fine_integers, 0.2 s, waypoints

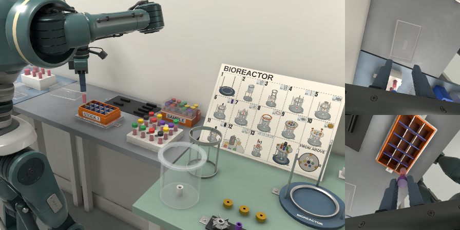R 322 -41 138, 0 1 -100, -71 -70 -1, 19. L 467 216 202, 0 0 -100, -99 -16 0, 40. Base. Camera -475 -871 578, 79 42 -44, 49 -87 5
32217,-4114,13818,-28920,12102,32,1918,46694,21597,20209,-23934,20337,6,3964,0,0,0

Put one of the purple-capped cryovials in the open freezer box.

32215,-4115,13218,-28911,12086,12,1469,46688,21592,20173,-23939,20338,1,3964,-2,-3,1
